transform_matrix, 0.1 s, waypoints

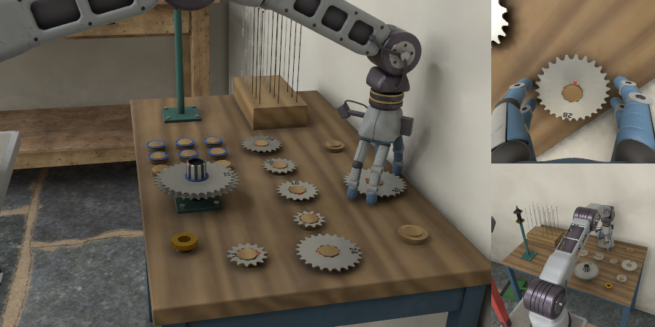R 1068 -6 17, -1 0 -100, 69 72 -1, 126, tips 19 -71 147, 18 71 147, -18 71 147, -18 -71 147. Base. Camera 599 -937 519, 20 88 -42, 98 -22 1
matrix: -0.719 0.695 -0.008 1.068 0.695 0.719 -0.001 -0.006 0.005 -0.006 -1.000 0.017; gripper: 0.126; thumb: 0.019 -0.071 0.147; index: 0.018 0.071 0.147; middle: -0.018 0.071 0.147; ring: -0.018 -0.071 0.147
base: 0.000 0.000 0.000

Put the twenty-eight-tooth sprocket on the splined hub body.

matrix: -0.719 0.695 -0.007 1.068 0.695 0.719 -0.001 -0.006 0.004 -0.006 -1.000 0.015; gripper: 0.098; thumb: 0.019 -0.057 0.147; index: 0.018 0.056 0.147; middle: -0.018 0.056 0.147; ring: -0.018 -0.056 0.147
